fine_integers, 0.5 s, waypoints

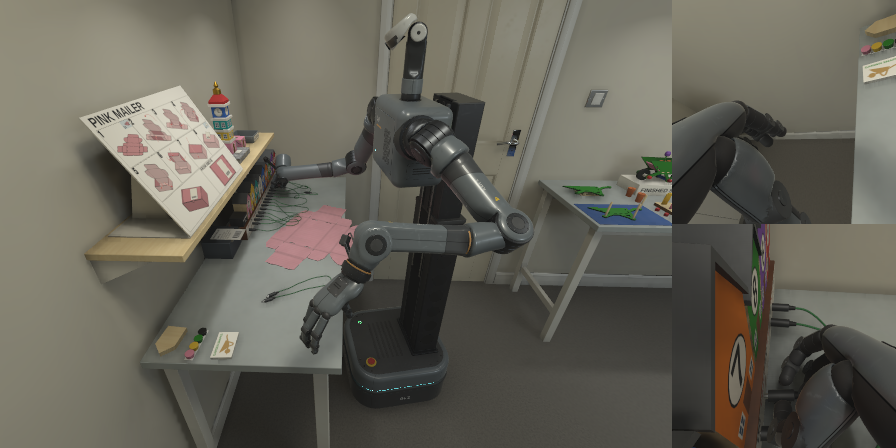R 530 -580 25, 51 -8 -86, -47 -86 -20, 6, tips 18 30 107, 25 63 109, 6 44 74, -13 40 67. L 387 524 174, 0 0 -100, -88 -47 0, 96, tips 17 13 122, 29 -106 123, 6 -107 125, -18 -107 121. Base. Camera 449 1034 743, -13 -85 -51, -99 15 0
53025,-58022,2546,-28584,8026,-8126,612,1803,3047,10746,2539,6265,10871,560,4352,7442,-1312,4040,6655,38671,52372,17401,-26895,16234,63,9600,1687,1264,12196,2906,-10598,12349,560,-10690,12459,-1799,-10702,12099,0,0,0

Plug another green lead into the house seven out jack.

52350,-57970,3601,-28596,8011,-8136,657,1759,3076,10747,2535,6331,10872,560,4345,7532,-1323,4053,6723,38680,52373,17491,-26893,16227,57,9600,1685,1263,12196,2906,-10598,12349,560,-10690,12459,-1799,-10703,12099,-14,0,-23
